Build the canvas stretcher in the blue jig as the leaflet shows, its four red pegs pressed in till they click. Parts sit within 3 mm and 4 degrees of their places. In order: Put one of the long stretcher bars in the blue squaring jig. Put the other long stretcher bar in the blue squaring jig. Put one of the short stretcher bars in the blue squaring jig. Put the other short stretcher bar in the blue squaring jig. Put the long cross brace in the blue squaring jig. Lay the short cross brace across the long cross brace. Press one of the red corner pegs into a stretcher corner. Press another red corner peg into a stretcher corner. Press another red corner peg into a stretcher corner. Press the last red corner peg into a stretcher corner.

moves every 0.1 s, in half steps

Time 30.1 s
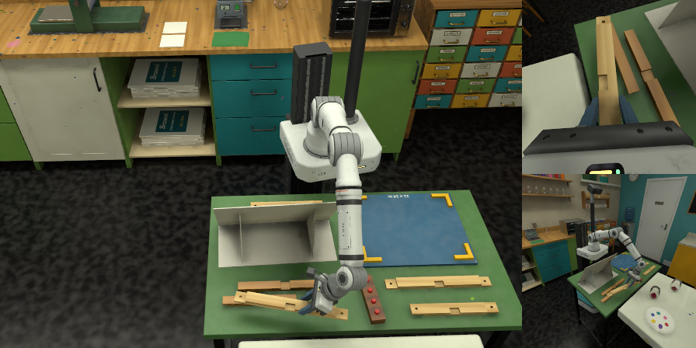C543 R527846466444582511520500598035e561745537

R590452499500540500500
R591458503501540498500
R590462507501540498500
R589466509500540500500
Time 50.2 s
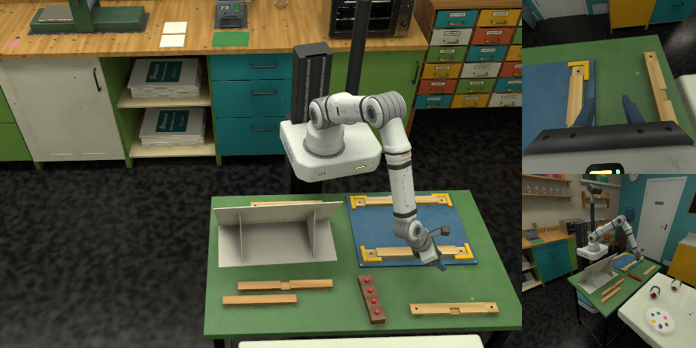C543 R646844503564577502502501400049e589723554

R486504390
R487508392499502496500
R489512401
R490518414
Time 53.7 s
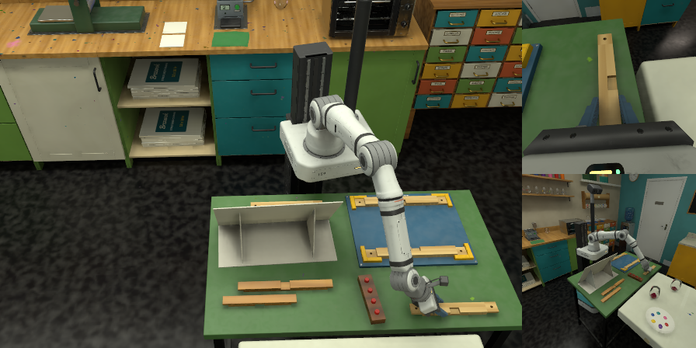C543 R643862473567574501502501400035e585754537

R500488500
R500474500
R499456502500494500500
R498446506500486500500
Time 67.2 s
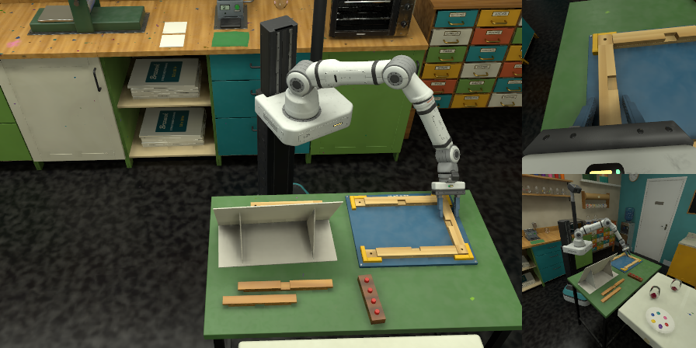C543 R673859567501573432400499498048e620744639

R500486500
R496472500500502500500
R477458503500510500500
R454456507500518500503
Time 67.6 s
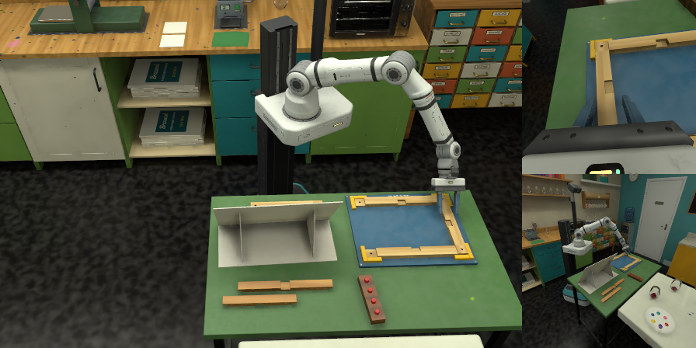C543 R670853568498573432400500502048e619740639

R427456509503526499500
R403462514503532499500
R388470515503536499500
R380478517503536499500
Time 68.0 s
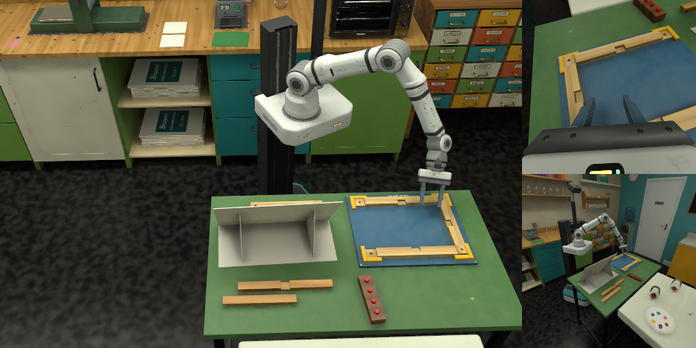C543 R650846570484574435403500524051e612729640

R379486516504536500500
R378492517504536500500
R378496517502536501500
R378498517502534501500
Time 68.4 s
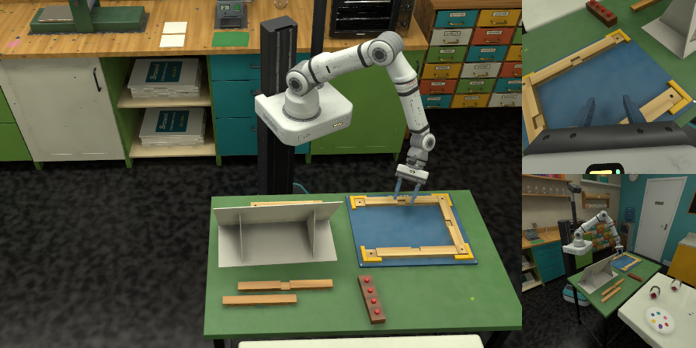C543 R628844573471576441410500544051e604721639

R378500517503534499500
R378504517503534499500
R380506517503534499500
R382506518503532499500
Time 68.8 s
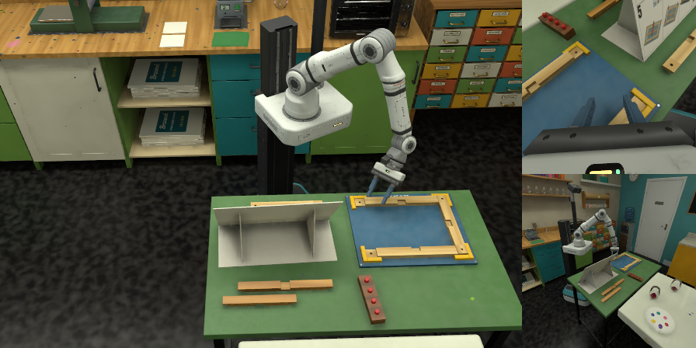C543 R600845577458577452425500566051e596716635

R380506517503532499500
R380506517503532499500
R381506515501530498500
R382508513501530498500
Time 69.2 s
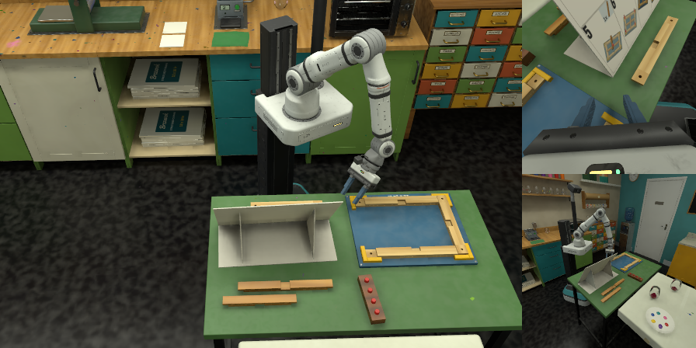C543 R575846580450578463441500581051e586713629

R382506513501530498500
R384504514501530498500
R384504514501528498500
R383504511504528498500
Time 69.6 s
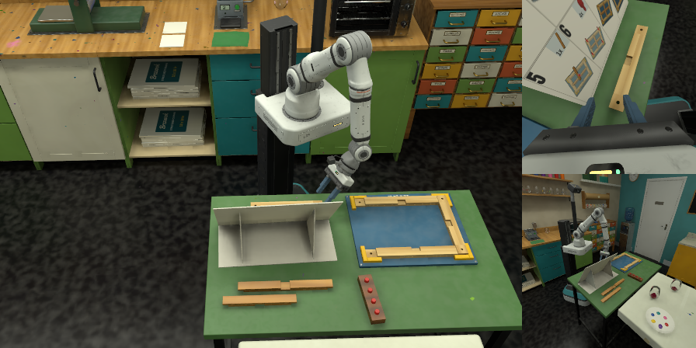C543 R551847583445580475460500592051e573711623

R383504509501528498500
R383502509501528498500
R384502510501528498500
R385500508501528498500
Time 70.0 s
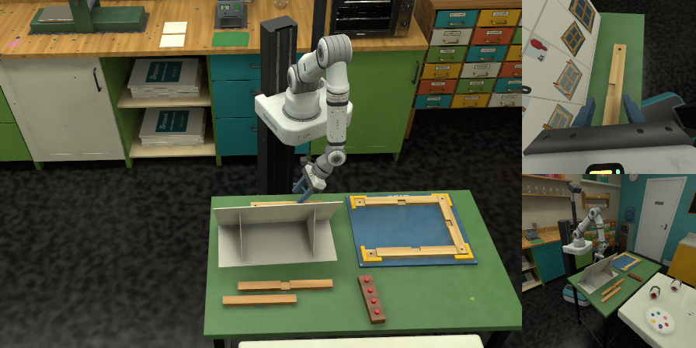C543 R527848585443581488479500598051e557710618

R391502507501528498500
R404504505501526498500
R432510504500520500500
R462512501500512500500
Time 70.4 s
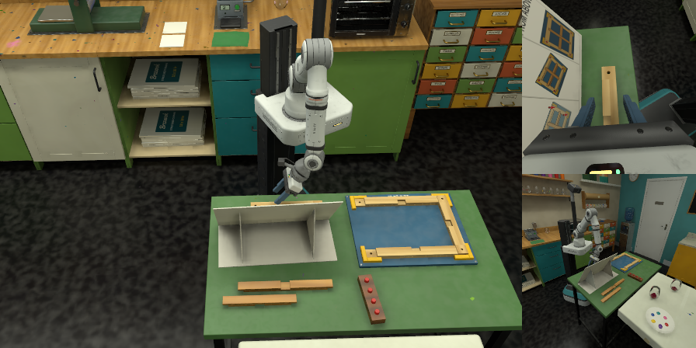C543 R510849586443582497495499600051e543711615

R487510502500506500500
hold
hold
R501498498
hold
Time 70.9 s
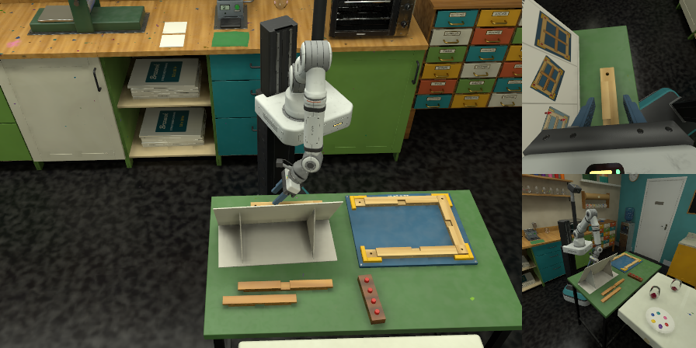C543 R509850586443582499497499600051e542712614

hold
hold
R500508500
R500518500
R501532498
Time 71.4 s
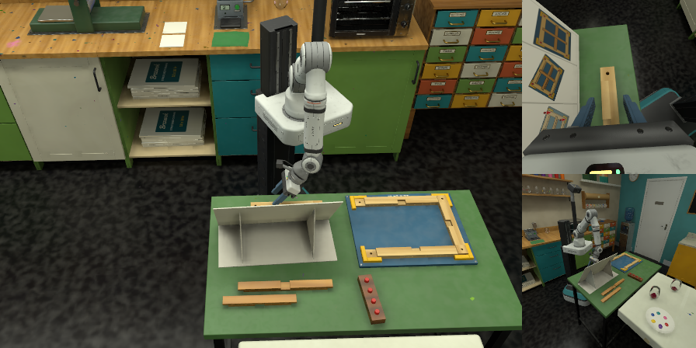C543 R509852586443582499497499600051e542714612

R501540498
R501538498
R500534500
R499526502
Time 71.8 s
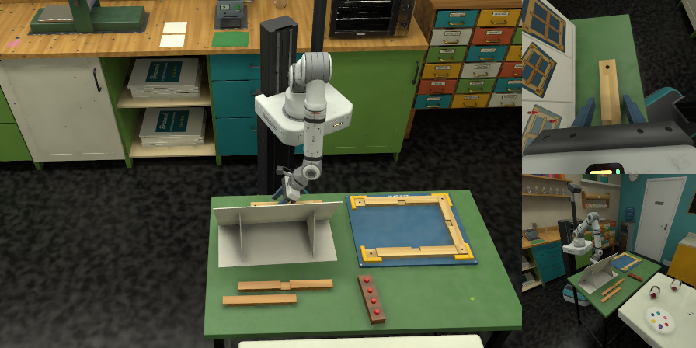C543 R509860585443582499497499600051e542720607

R500518500
R500508500
R500502500
hold
hold
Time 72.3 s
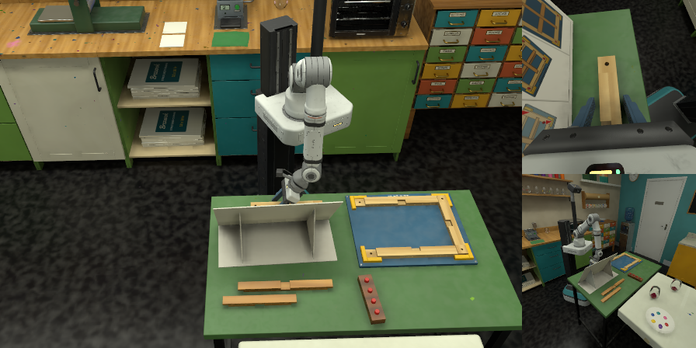C543 R509862586443582499497499600051e542722606

R500500500500500500469
hold
hold
hold
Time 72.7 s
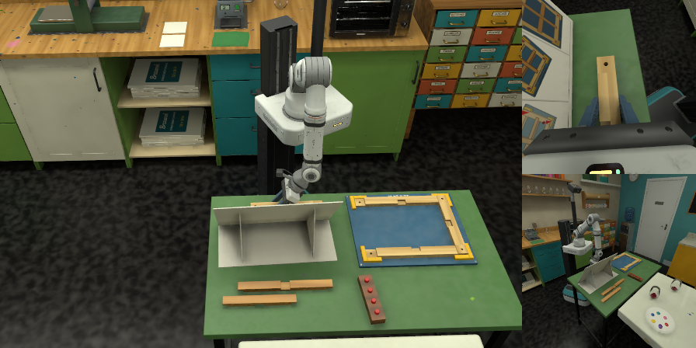C543 R509862586443582499497499600036e542722605

hold
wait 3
R500488500
R502472501
R510454503500494500500
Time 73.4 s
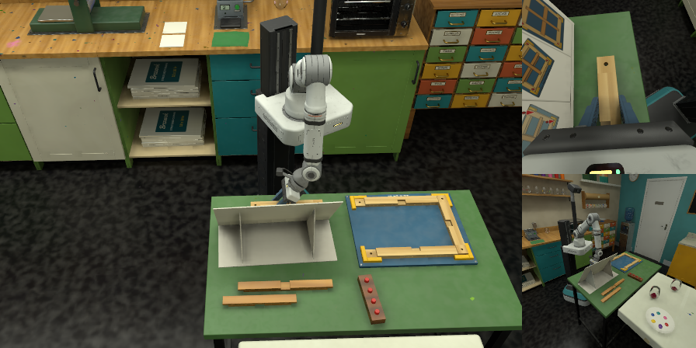C543 R509860585443582499497499600035e542720607

R521444508500486500500
R547438514500478500500
R574440521500472500500
R593446524500466500500
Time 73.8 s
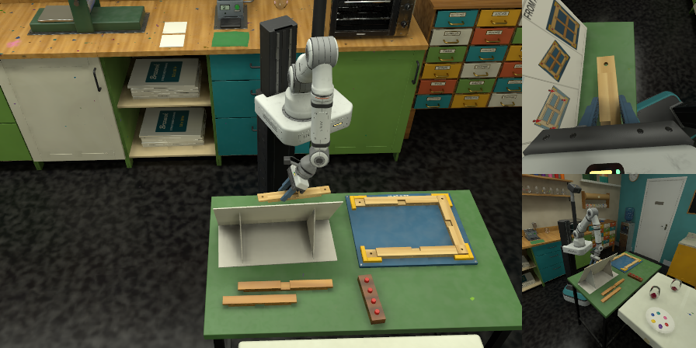C543 R516849587443582492486500599035e549709618

R600454520500464500500
R605462516500464500500
R608468511501462498500
R611472506501462498500
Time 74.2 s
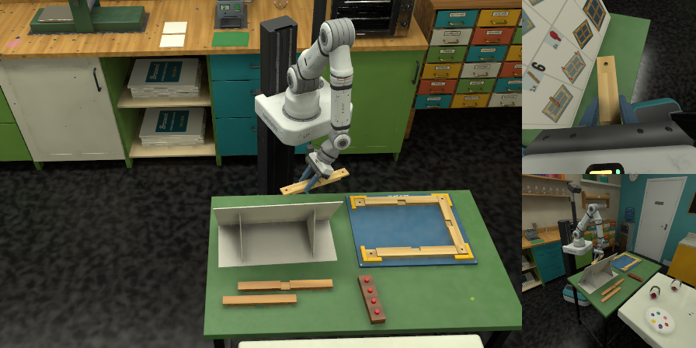C543 R540839591448582476457500590035e561701630

R608478500501462498500
R605484493500460500500
R601490484500460500500
R596496476500460500500
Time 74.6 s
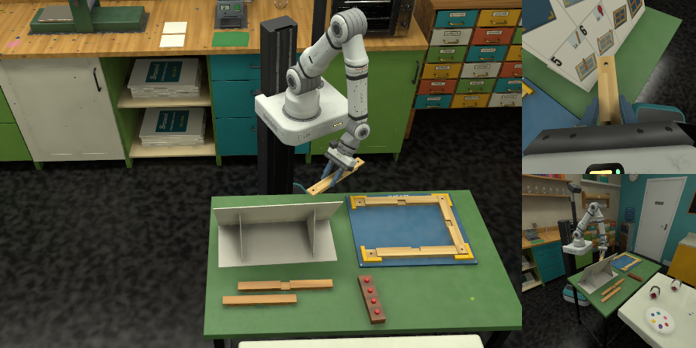C543 R559835591455582464437499577035e571699638

R591500469501460498500
R584504462501460498500
R579508454501460498500
R572512443498460499500
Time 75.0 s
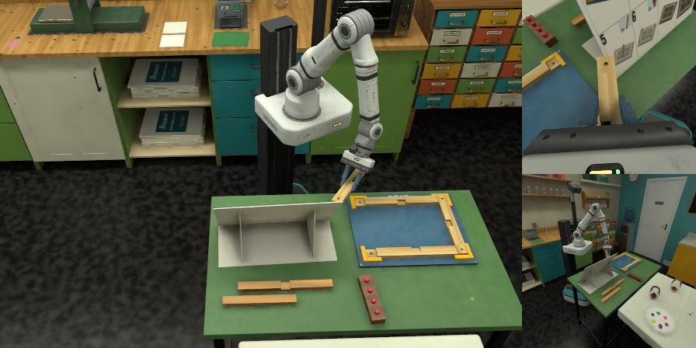C543 R579836583469582452416499553035e576701639

R564516436498460499500
R553520424500462500500
R542526415500462500500
R532532405500460500500
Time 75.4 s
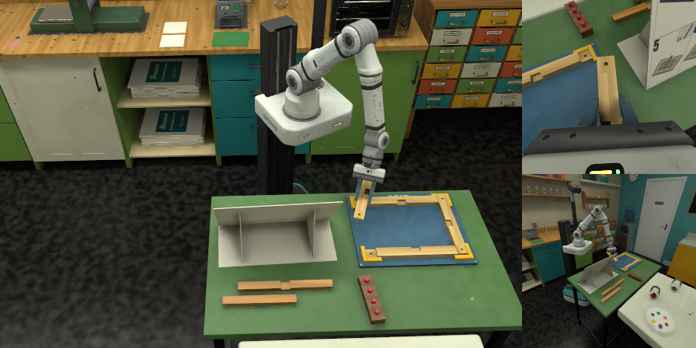C543 R590840568483582445404499528035e579707631

R521534399499460497500
R508538402499466497500
R497540416500470500500
R496536444500478500500
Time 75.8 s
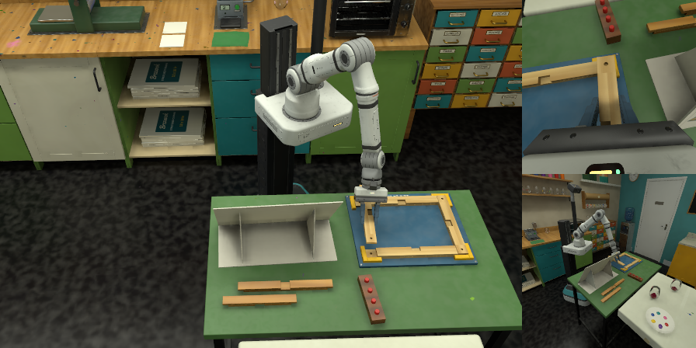C543 R593849548497582443400499503035e576716619

R497528470500486500500
R497516489
hold
hold
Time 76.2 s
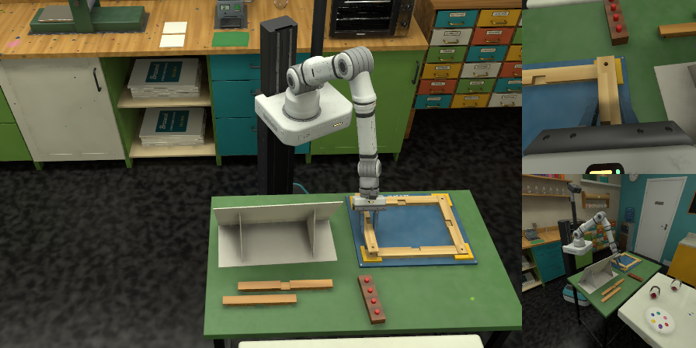C543 R593853545501582443400499497035e575720615

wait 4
R499500502
R499504502500502500500
R499508502
R499510502
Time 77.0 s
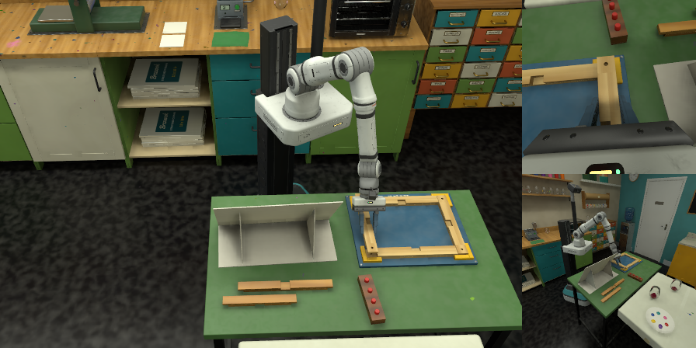C543 R593854545501582443400499498035e575721615

R499510502
R499510502
R500510500
R500510500
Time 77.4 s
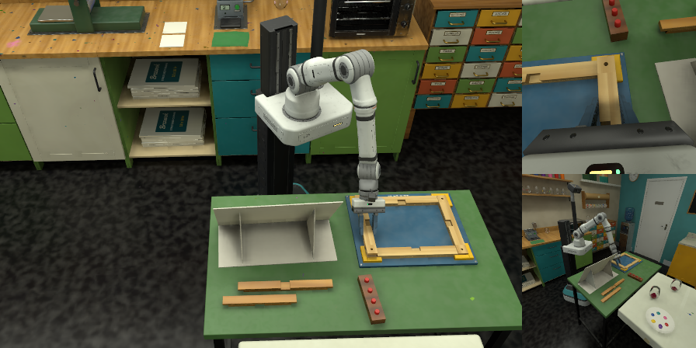C543 R593856545500582443400499498035e576722614

R500510500
R500510500
R499512502
R497514501
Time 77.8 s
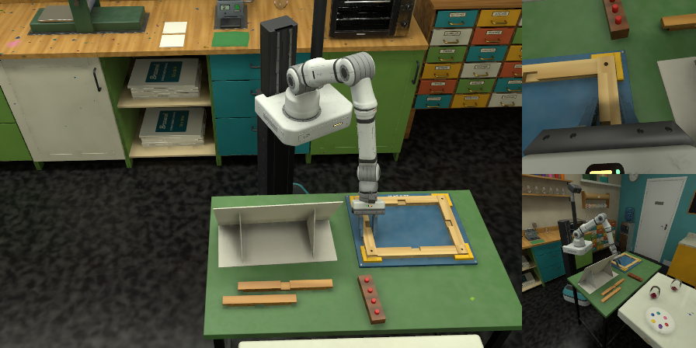C543 R593858545501582443400499498035e576724612

R497508501
R497504501
R497502501
R497502501
R497502501
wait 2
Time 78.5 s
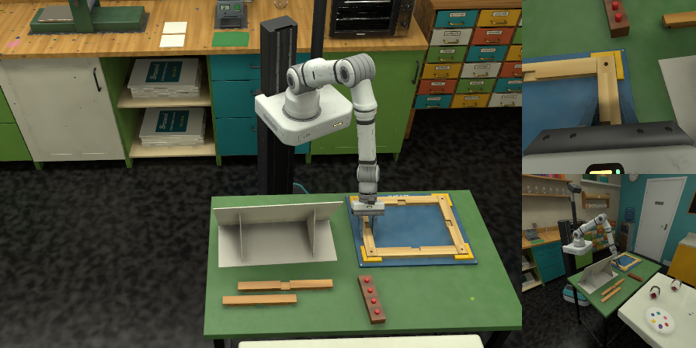C543 R593859545501582443400500498035e576725612

hold
R499500502500500500513
hold
hold
R500498500
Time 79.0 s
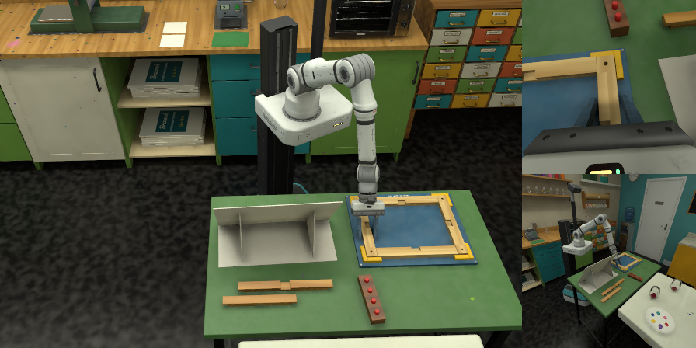C543 R593860545501582443400500498048e576725612

R500498500
hold
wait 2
R500486500
R502472501500500500496
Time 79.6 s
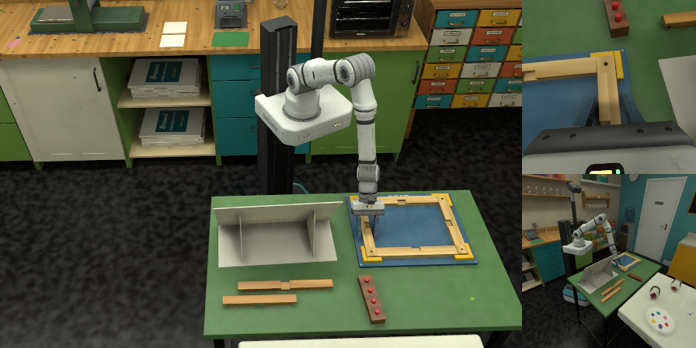C543 R593859545501582443400500498048e576724612

R513456510500502500500
R528450524500504500500
R552452541498506499500
R571462557500506500500
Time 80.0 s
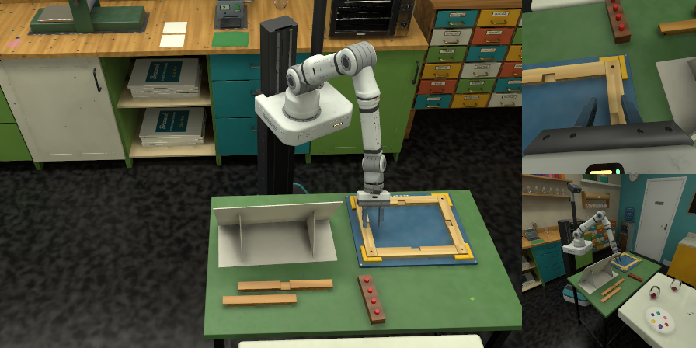C543 R598849549500582443400500500044e578717619

R584472567500506500500
R589480570500506500500
R589486570500508500500
R589488570
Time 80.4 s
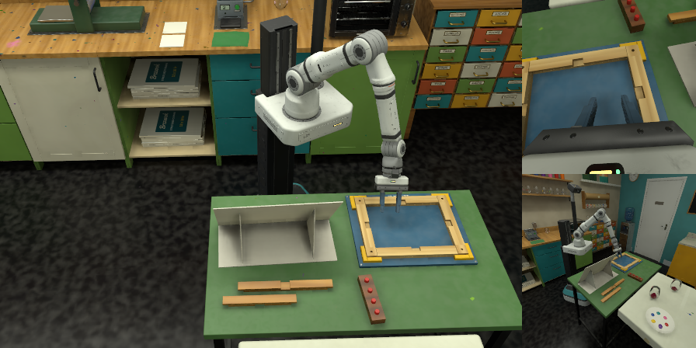C543 R616844563497582442400500505044e589714631

R590490571501506498500
R590490571501506498500
R590492571500508500500
R590494571502506501500
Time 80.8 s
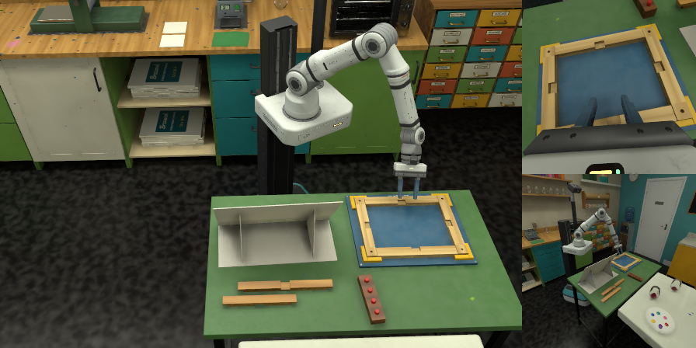C543 R635842578494582443401500510044e600714641

R590494571502506501500
R589492570501506498500
R584494567501506498500
R574496559500506500500
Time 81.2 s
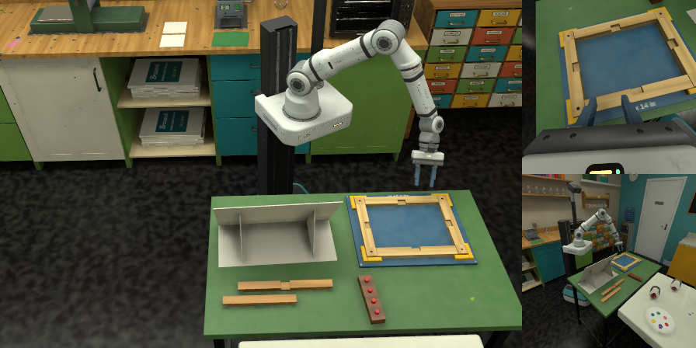C543 R653841592492582443401500515044e609717651

R554496542500506500500
R535496528
R516498512501502498500
hold
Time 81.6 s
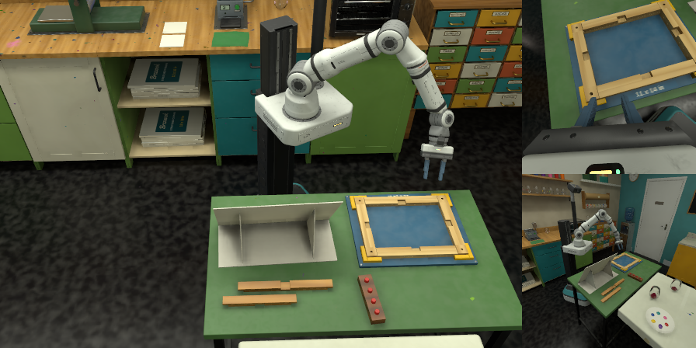C543 R661840599490582444402500518044e613719656

hold
hold
hold
hold
B501500497
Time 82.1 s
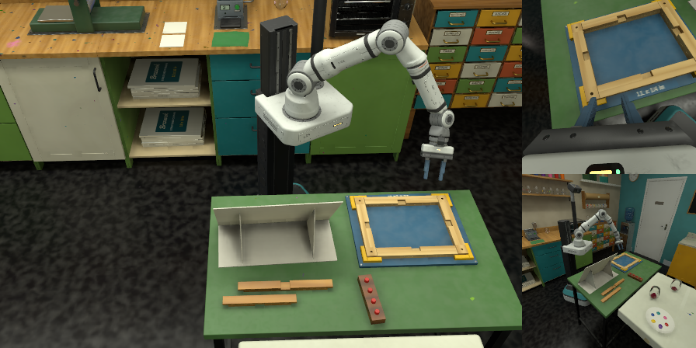C543 R662841599490582444402501518044e613719656

B504500490
B508500477
R499500497 B511500462
R498502496 B515499446
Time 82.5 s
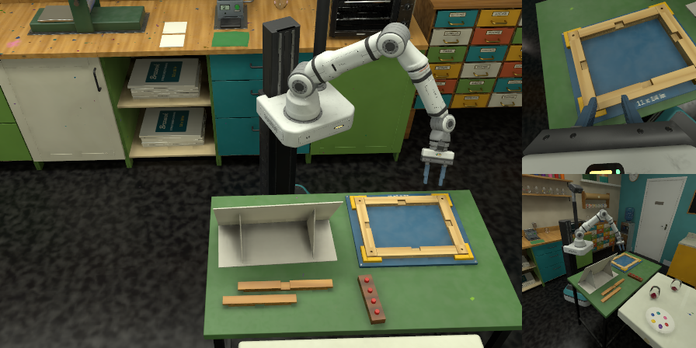C543 R659840590488582444402501522044e613719650

B519498432
R497500496 B522497420
B524496408
R498500499 B526495400
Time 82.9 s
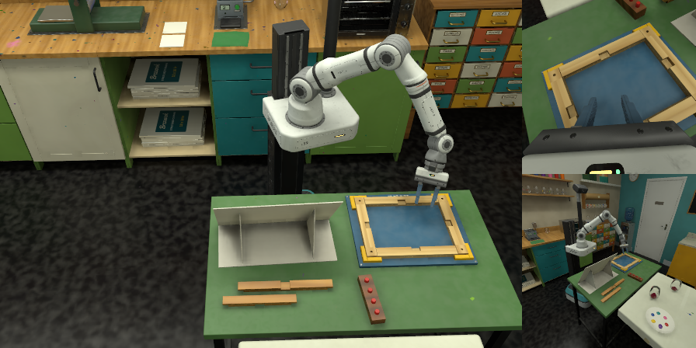C543 R642840561478582447408501539044e608719630

R498500499500502500500 B528492396
B529491396
R500500498 B527491396
B527487405
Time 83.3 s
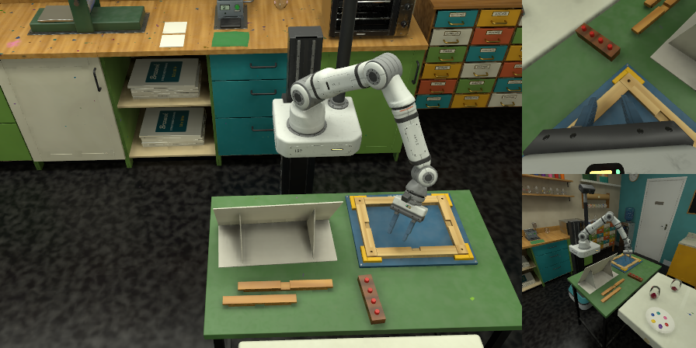C543 R609840526465582455422500562044e595719602

B528483416
B524481419
B522479426
R504498504 B522474445
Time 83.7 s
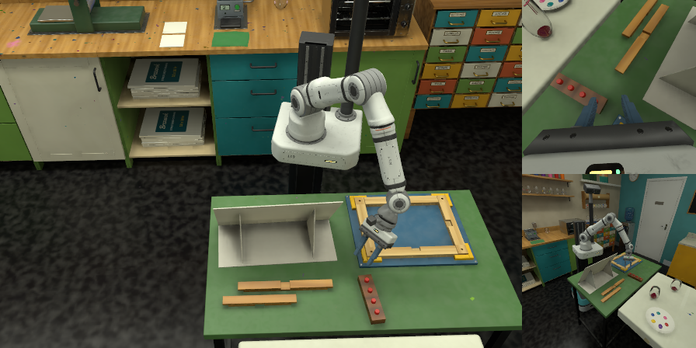C543 R576840504456582464437500578044e578719580

B518473455
B514471466
R505498503 B512469483
R501500502500498500500 B509468497
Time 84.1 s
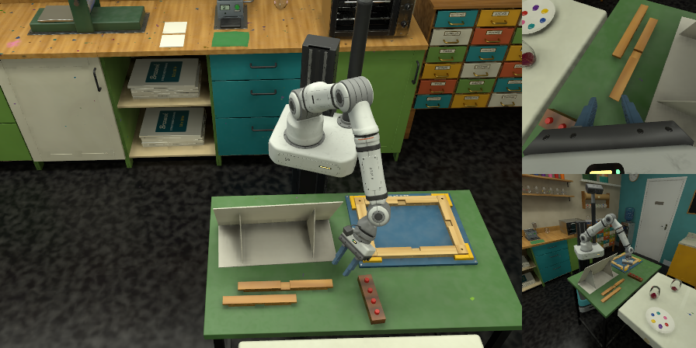C543 R560841497453582469445500584044e568719571

R503500503
hold
hold
hold
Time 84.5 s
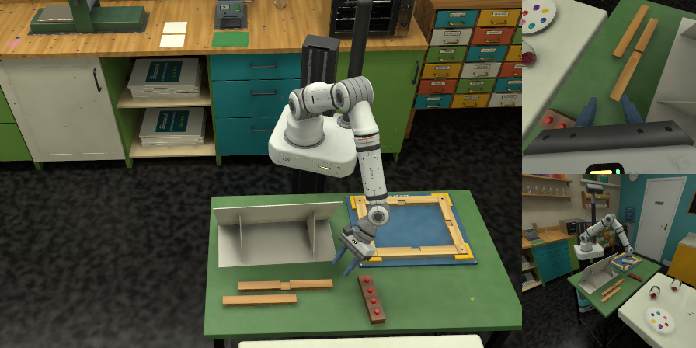C543 R560841496453582468445500583044e568719570

hold
R500498500
hold
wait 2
R494500502500504500500 B500500500
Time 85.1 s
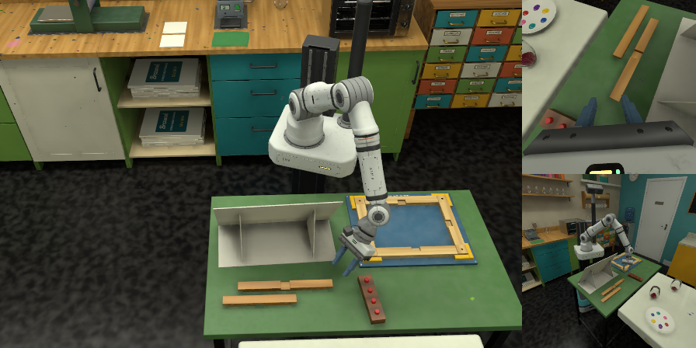C543 R560840496453582468445500583044e568719570

R486500502500510500500
R463500502500520500500
R443504497500526500500
R424508496502532499500
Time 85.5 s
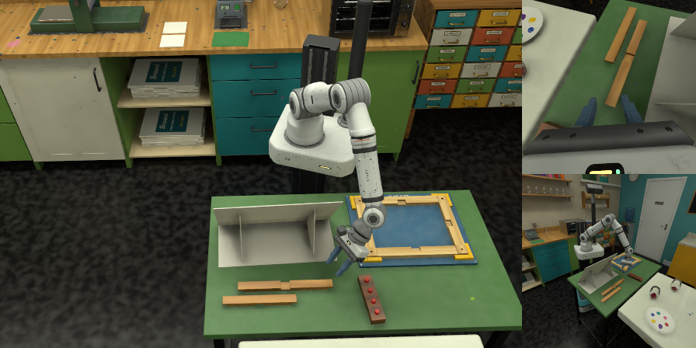C543 R553841496449582474456500590044e565720569

R413506501501536502500
R409510500501538502500
R408516498500536500500
R419524500500534500500
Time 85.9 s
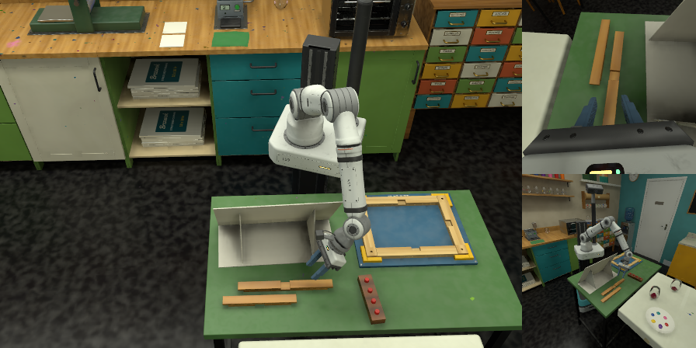C543 R535843496444582489480500598044e556724563

R434530502501530502500
R461532500501522502500
R482528501500512500500
R494516502
